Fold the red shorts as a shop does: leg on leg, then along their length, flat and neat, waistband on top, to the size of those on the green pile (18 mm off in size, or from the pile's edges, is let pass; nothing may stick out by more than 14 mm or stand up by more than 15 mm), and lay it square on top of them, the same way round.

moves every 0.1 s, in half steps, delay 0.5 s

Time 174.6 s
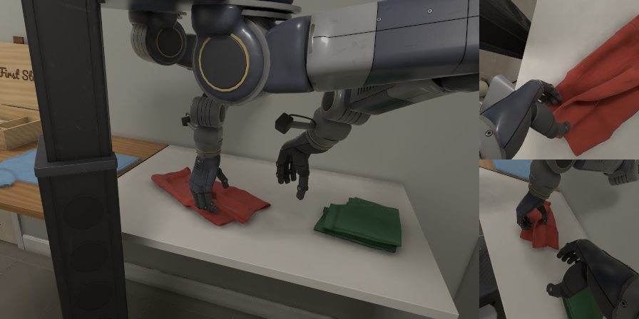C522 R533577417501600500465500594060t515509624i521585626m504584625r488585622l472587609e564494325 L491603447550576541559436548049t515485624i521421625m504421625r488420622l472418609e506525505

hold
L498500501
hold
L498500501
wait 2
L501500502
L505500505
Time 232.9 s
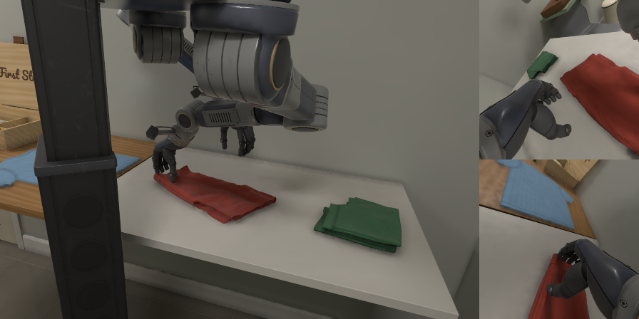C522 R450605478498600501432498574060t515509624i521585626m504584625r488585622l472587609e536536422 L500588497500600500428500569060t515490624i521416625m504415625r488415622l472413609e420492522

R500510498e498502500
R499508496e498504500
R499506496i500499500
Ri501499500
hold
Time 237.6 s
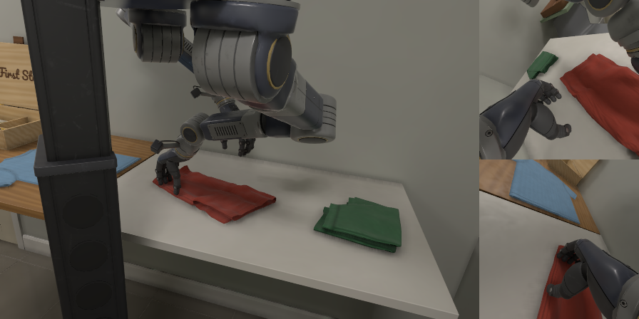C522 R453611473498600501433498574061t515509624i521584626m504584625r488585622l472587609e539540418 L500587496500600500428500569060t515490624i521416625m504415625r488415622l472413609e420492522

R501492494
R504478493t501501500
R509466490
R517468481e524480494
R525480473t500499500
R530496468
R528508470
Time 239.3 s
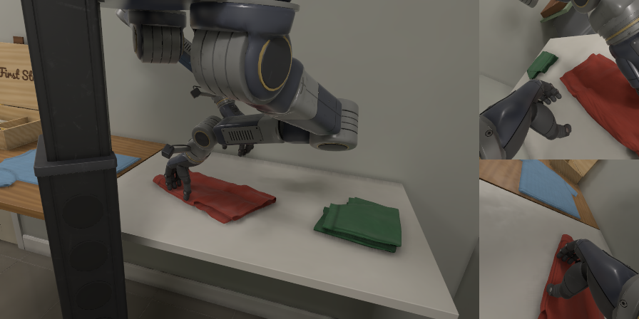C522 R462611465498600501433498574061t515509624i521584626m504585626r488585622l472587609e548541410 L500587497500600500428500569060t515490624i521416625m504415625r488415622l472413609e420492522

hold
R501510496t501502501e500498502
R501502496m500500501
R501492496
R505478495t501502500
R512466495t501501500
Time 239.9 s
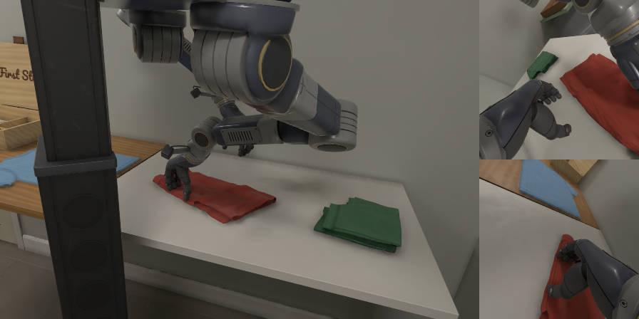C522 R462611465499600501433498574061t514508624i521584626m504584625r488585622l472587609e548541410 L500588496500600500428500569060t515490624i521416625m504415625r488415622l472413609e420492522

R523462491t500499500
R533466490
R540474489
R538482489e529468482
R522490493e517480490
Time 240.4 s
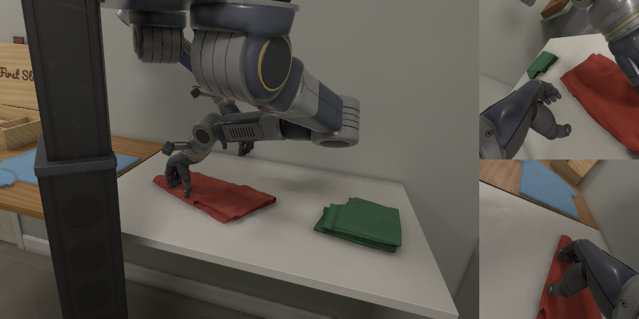C522 R463608465499600501433499574059t515511625i521584626m504585625r488585622l472587609e549539411 L500588497500600500428500569060t515490624i521416625m504415625r488415622l472413609e420492522

R507496498
hold
hold
hold
hold
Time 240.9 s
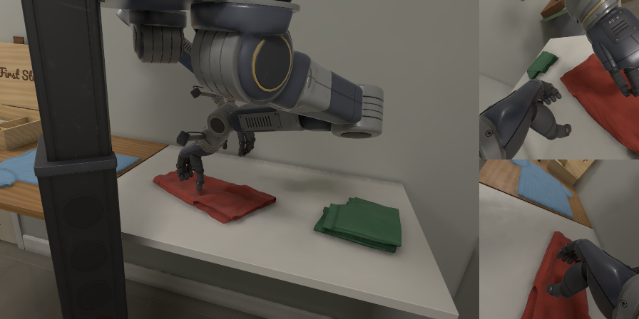C522 R472601462499600501433498574060t515509625i521584626m504584625r488585622l472587609e557533406 L500587496500600500428500569060t515490624i521416625m504415625r488415622l472413609e420492522

R506500493 L498504483500498500500
R509500490500498498500 L495512468
R511500488 L493516459
R511502488500496500500 L494520457
R513504489 L494524457
R513506489500496500500 L495526462
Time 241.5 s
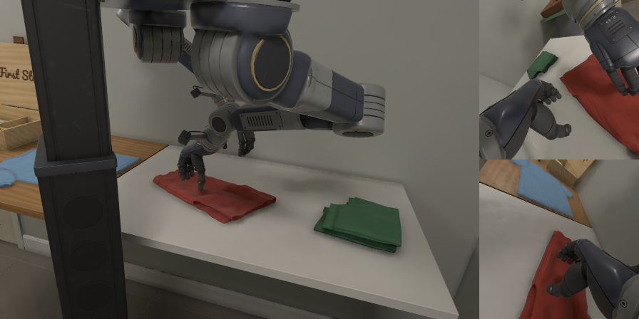C522 R472601463499600501432498574060t515509625i521584626m504584625r488585622l472587609e557532405 L500588497500600500428500569060t515490624i521416625m504415625r488415622l472413609e420492522

R509510490500496500500 L496530466e532512514
R506512491500496500500 L497534470e529516515
R506514493500496500500 L495534476e524524512
R505516495 L496534483500500498500e520528509
R501518496500498500500 L498534489e518528509
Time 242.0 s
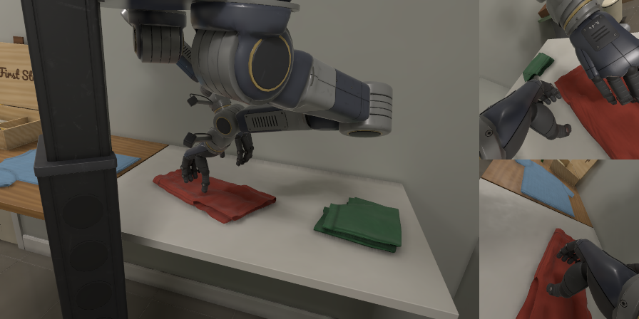C522 R475601460499600501431498572060t515509625i521584626m504584625r488585622l472587609e560531402 L499593487500600500427500569060t515490624i521416625m504415625r488415622l472413609e424493524

R501518496500498500500 L499532494e513528507
R501518496 L499528496e509528504
R499516496 L497526495498500500500e503526503
R499514498 L499520496e500522502
R499512498 L499516498e500520500
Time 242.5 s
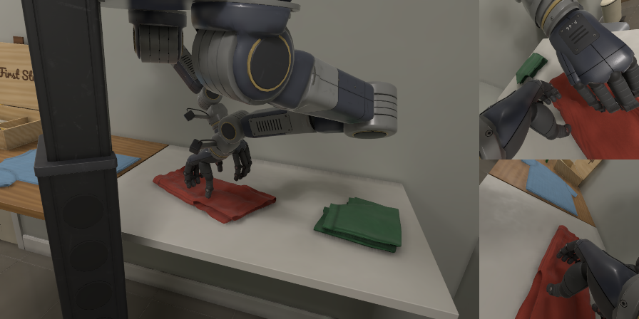C522 R478605459499600501428498570060t515509625i521584626m504584625r488585622l472587609e561531401 L498602480501600500427501569060t515490624i521416625m504415625r488415622l472413609e431498527

R499508498 Le500510500
L500502498
hold
hold
Rt500500499
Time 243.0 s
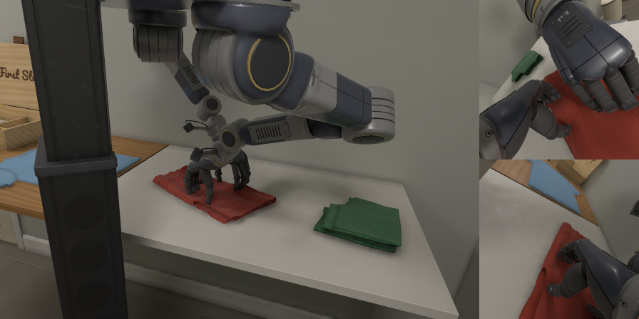C522 R478610459499600501428498569060t515509625i521584626m504584625r488585622l472587609e560533401 L498610479501600498427502568060t515490624i521416625m504415625r488415622l472413609e433505528

R500502498 L499500498
R500504498
R499506498 L499502498
R499506498 Lt500501500
hold
L500502498
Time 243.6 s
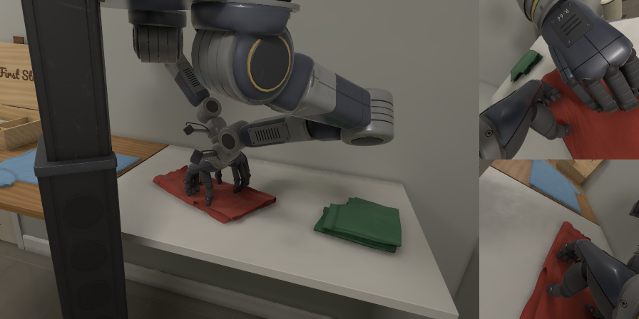C522 R478611459499600501428498569060t515509624i521584626m504584625r488585622l472587609e560534401 L498611479501600499427502568060t515490624i521416625m504415625r488415622l472413609e433506528

R501506496
Lt501500501m500500501
Rt500501501
Ri499501499 Li500499500
hold
hold
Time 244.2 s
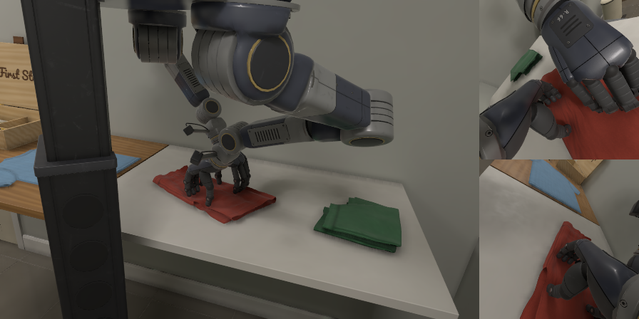C522 R478611459499600501428498569060t515509624i521584626m504584625r488585622l472587609e559534401 L498611479501600499427502568060t515491624i521416625m504415625r488415622l472413609e433506528

Lt501501500i500501500m500501500r500504500l500504500
Rt500504500i501494501m500495500r500495500l500494500 Lt501490499i500506500m500504499r500507500l500507500
Lt501477497i500513499m500507499
R500506498m500495500r500495500l500495500 Lt503463491i500521497m500512498r500505500l500504500
Rt500504500i500495500m500495500r500495500l500495500 Lt503465489i500522496m500514498r500507500l500506500
Rt500505500i500495500m500495500r500495500l500495500 L498502500t502474490i499519495m500515497r500511500l500510500
Ri500495500m500495500r500494500l500495500 L498502500t501486495i499515496m500512498r500512500l500512500
Rt500505500i500495500m500495500r500494500l500495500 Li499514496m500509499r500510500l500510500
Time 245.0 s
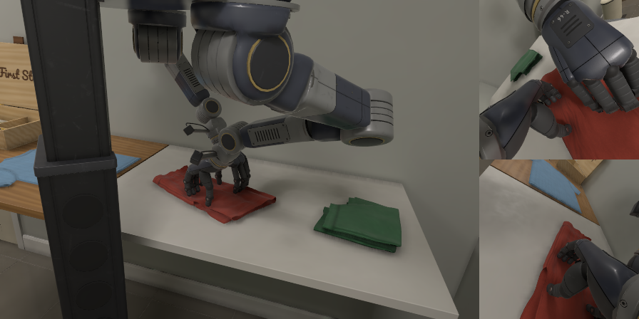C522 R478611459499600501428498569059t515510625i521584625m504584625r488584622l472585609e559534401 L498611479501600499427502568058t515490625i521417625m504417625r488418622l472417610e434506528

Rt500505500i500494500m500495500r500494500l500495500 Lt501488495i500516496m500508499r500507500l500507500
Rt500505500i500494500m500495500r500494500l500495500 Lt502486494i500517495m500509499r500506500l500506500
Rt501506500i500494500m500495500r500494500l500495500 L498504500t502485493i500518494
Rt501506500i500494500m500495500r500494500l500495500 Lt502483492i500519493m501509497r500505499l501504500
Rt501506500i500494500m500495500r500494500l500495500 L498504500m501510497l501504500
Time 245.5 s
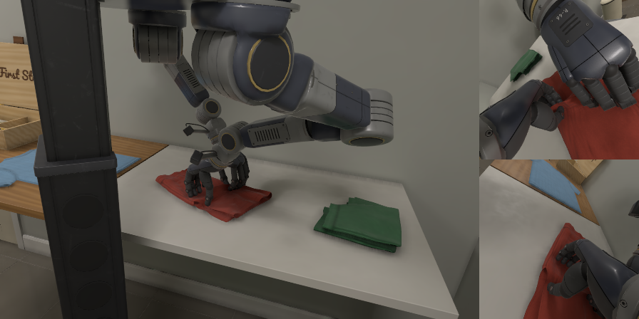C522 R478611459499600501428498569049t515512625i521576626m504576625r488575622l472576609e559534401 L498612479501600498427502568002t517453617i520437623m504436622r488432622l472430610e433507528

Rt501507500i500493500m500495500r500494500l501495500 Lt502482491i499520493r500503500
Rt500507500i500493500m500495500r500494499l501495500 Lm500510497r500503500l500502500
Rt500508500i500493500m500495500r500494499l500495500 Lt501481490i498521492m500511496l500502500
R501506496t501508499i500492499m500495500r500494500l500495500 L498504501t502480490i499521492r500503500
Rt501508499i500492499m500495500l500495500 L498502501i500522492m501511496l500502500
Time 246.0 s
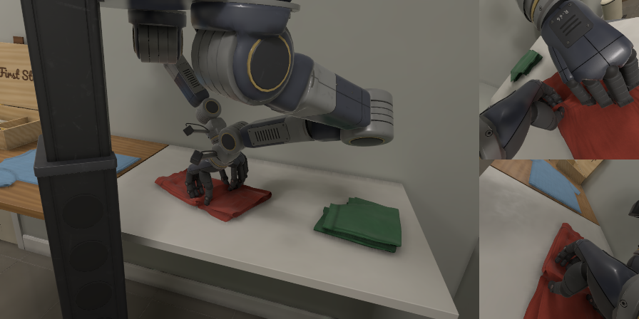C522 R478611459499600501428498569038t514516625i521569626m504569625r488566622l472568609e559534401 L498611479502600498427502568000t517454619i521438625m504439624r488441622l472439610e433507528

Rt501508499i500493499m500495500r500495500l500495500 L498504501t503479489i500522491
Ri500494500m500495500r500494500l500495500 Lt502478489i499523491m501512496r500502499l500502500
Rt501504500i500493500m500495500r500494500l500495500 Lm501512495
Rt501502500i500492499m500495500r500494500l500495500 L498504500t502477488r500502500
Ri500492498m500494500r500496499l500495500 Lt501476487i496523490m500512494r500502500l500502500
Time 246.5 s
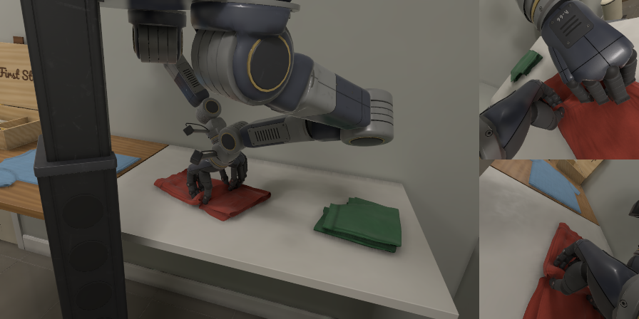C522 R478611459499600501428498569024t514522625i521560626m504562625r488556622l472560609e559534401 L498611479501600498427502569000t517454619i519439625m503441625r488445622l473443610e433507528

Rm500494500 Lr500502500
Rm500494500 L496502499m500513495
Rt501507499i499497499m500499499 Li493521491
Rt502521495i498490496m500496497 L498504500r500501500
Rt504535488i497483492m501492495 Lt503476487i493521491r500502500l500501500
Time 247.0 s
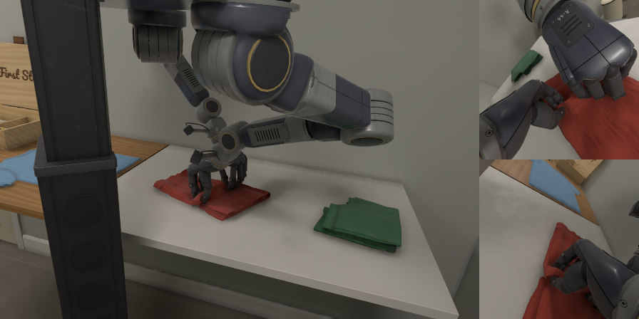C522 R478611459499600501428498569014t514525625i522553626m504555626r487549623l472553609e560534401 L498611479502600498427502568000t518455620i525441626m505441626r487447622l472446610e432507528

R501506496t506542482i497479489m501489494 Li494522490m502511495
Ri497479489 L498504500
Rm501488494 Lt503476487m501512495l500501500
Rt507537483r501495498 Li496523490
Lr500501500
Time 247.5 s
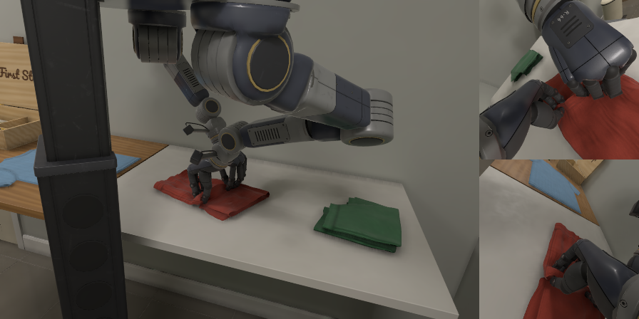C522 R478611459499600501428498569009t514526625i521548625m504551625r487547622l472549609e559534401 L498611479501600498427502568000t516454620i526442626m503444625r487449622l472447610e432507528

Rt507538483m501487494
Lt505476486i498524489
hold
R499508494t507538482
hold
hold
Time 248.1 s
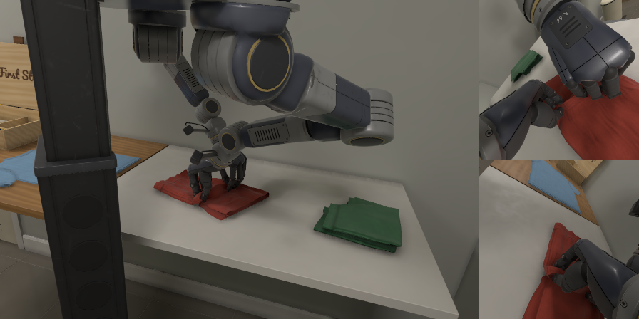C522 R478611459499600502428498569003t513532624i521548625m504551626r487547622l472549609e560534401 L498611479501600498427502568000t514453620i522442626m503444625r487450622l472449610e433507528

hold
R499506494
hold
R499508494
Li499525489
hold
R499506494
hold
Lr500501500l500501500
hold
R499508494
hold
hold
L500502500
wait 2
L500504500502500500500t505476487
L500504500504500501500t503488494i500515494m502504497r500493501l499494501
L500502500505502503500t501512502i501496498m501489499r500483501l498482501
L500502500505502503500t500530504i500484499m501484499r499472501l499474500
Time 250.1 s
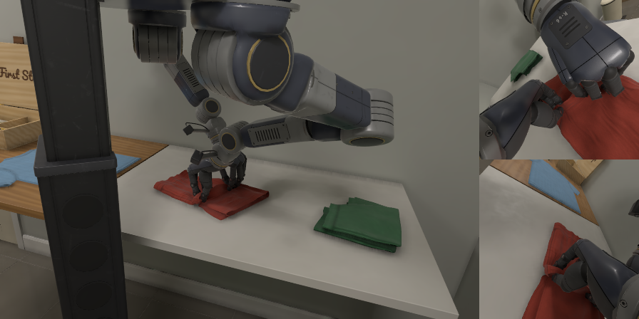C522 R478611459499600502428498569002t513532624i521548625m507550626r487547622l472549609e560534400 L498611479501600498427502568000t514452620i520441627m503445626r487451622l472450610e433506528

Rr501496498 L500502498503500503500t500533504i499482499m501485500r501480500l501479499
L499500498503500503500t500529502i499481500m500486501r501491498
L499500498503500503500t501519500i499486499m500490501r501496498l502495499
Li500491499m500492500r500497499
Lt500504500m500494500
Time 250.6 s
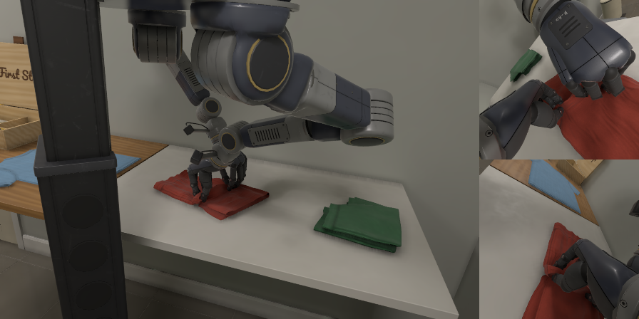C522 R478611459499600502428498569002t513532624i521548625m507550626r487547622l472549609e560534400 L498611479500600500428500569000t515453620i522440626m504442625r487444623l471443611e436504529

Lt500495500i500498500m500498500r500502500l500502500
Lt500479499i500508501m500504500r500503500l500503500
L500502498t502466495i500517500m500509499
Lt503462490i500521497m500512498r500502500
Lt502477493i500516497m500511498r500506500l500505500
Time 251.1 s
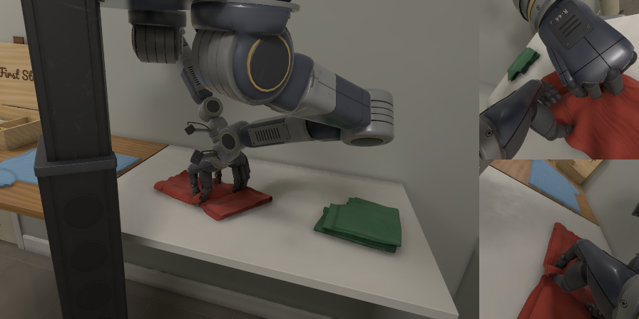C522 R478611459499600502428498569003t513532624i521548625m507550626r487546621l472549609e560534400 L498611479498600502428497569057t516492624i520418624m504422625r488423622l472421609e442501530

Lt500496500i500508499m500508500r500509500l500509500
L499500498502500500500t498509505i500501501r500509500l500510500
Lt498510505i500500501m500503501r500508500l500508500
Lt499509503i500499501m500502501r500506500l500506500
Lt499506502r500504500l500504500
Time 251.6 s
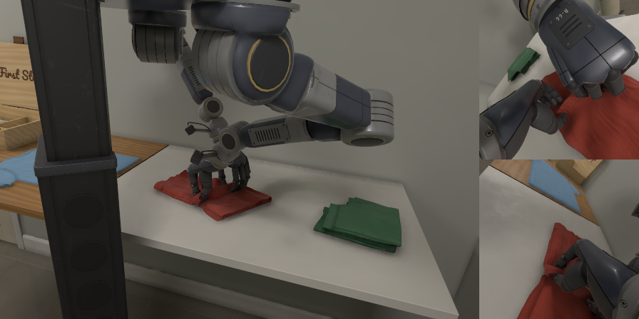C522 R478611459499600502428498569002t513532624i521548625m507550626r487546621l472549609e560534400 L498611479498600502428497569016t517461620i521431624m504429624r488425622l473423609e442501530

Lt500505502i500499501r500503500l500503500
Lt500504501
Lt500503501r500502500e486512499
Li500498501l500501500
Lt500502501m500501501
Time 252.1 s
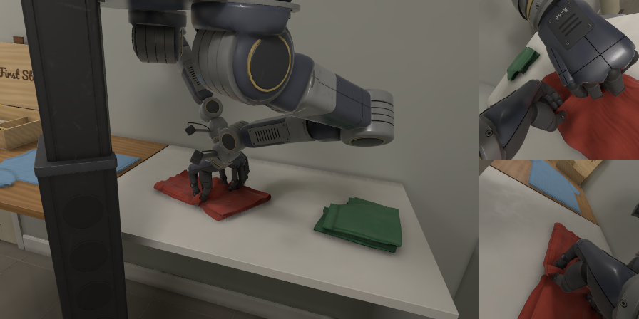C522 R478611459499600502428498569002t513532624i521548625m507550626r487546621l472549609e560534400 L498611479498600503428496569011t516463622i521437624m504437624r488438622l472436609e443501530

hold
Lr500501500l500501500
Li500499500m500502500
Lr500501500
hold
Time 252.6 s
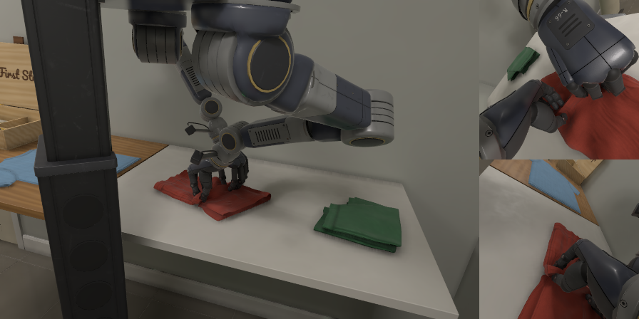C522 R478611459499600502428498569002t513532624i521548625m507550626r487546621l472549609e560534400 L498611479498600503428496569016t516468624i521437624m504437625r488441622l472439609e441502530

Li500499501
hold
Ll500501500
L499496498i500498500m500499500r500499500l500499500
L498490500498500500500t499505500i500495500m500495500r500494500l500494500
L498486500494500499500t499509500i500491500m500490500r500488500l500489500
L498484500495500497500t500509500i500491500m500489500r500491500l500490500
L496484501495500495500t500506500r500490500l501490500
L496488501495500495500
L495494503495500495500l500496500
L493498502497500495500r500498500
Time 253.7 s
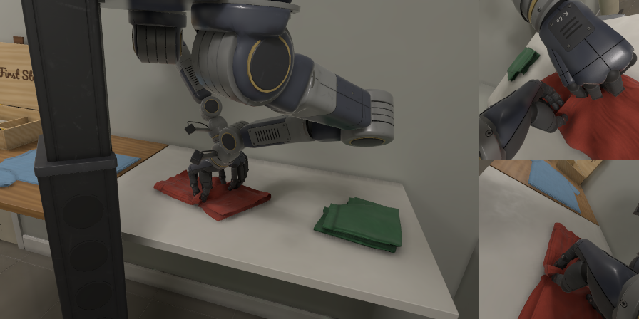C522 R478611459499600502428498569003t513532624i521548625m507550626r487546621l472549609e560534400 L498610480498600503428497569019t515470624i521436625m504437625r488441622l472439609e438502529

L493500502499500498500
L498502500
hold
L500500498500500500500
hold
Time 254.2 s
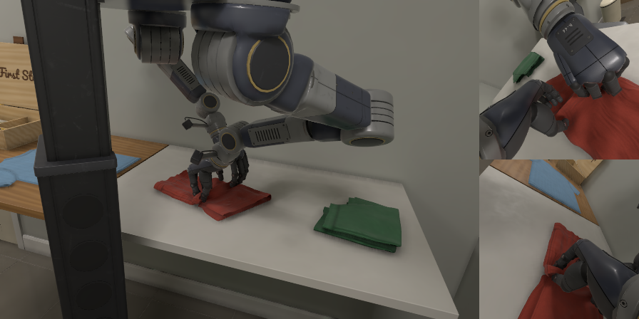C522 R478611459499600502428498569003t513532624i521548625m507550626r487546621l472549609e560534400 L497607480502600497428503569037t515479624i521427625m504427625r488427622l473425610e423509525

hold
L497506495499500498500
L496510493497500495500
L495512495
L497510497
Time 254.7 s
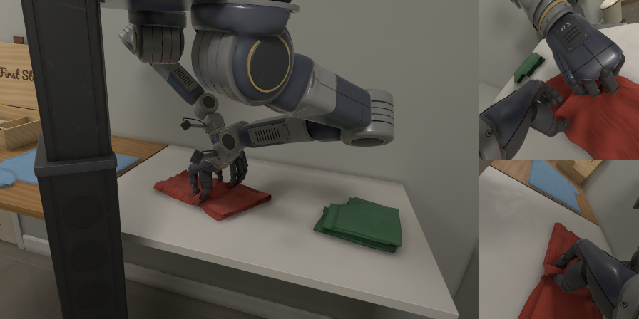C522 R478611459499600502428498569003t513532624i521548625m507550626r487546621l472549609e560534400 L496608481503600496428505569038t515480624i521427625m504427625r488426622l472425610e421511524

L499510498
L499508498
L499504498
hold
L500502498
